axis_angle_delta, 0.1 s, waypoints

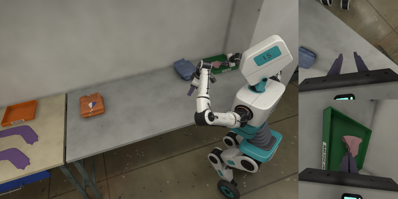R 579 -538 846, 64 -31 -70, 63 -30 71, 3. L 381 281 1101, 34 -3 -94, -31 94 -14, 45. Base. Camera -181 1113 1936, 57 -47 -67, -68 -73 -8

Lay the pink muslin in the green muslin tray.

right position: -0.3 0.1 -0.8; rotation: -0.05 -0.99 0.11 0.5; gripper: 0.0
left position: -0.1 0.1 0.0; rotation: 0.35 0.94 -0.05 0.3
base: 0.0 0.0 0.0
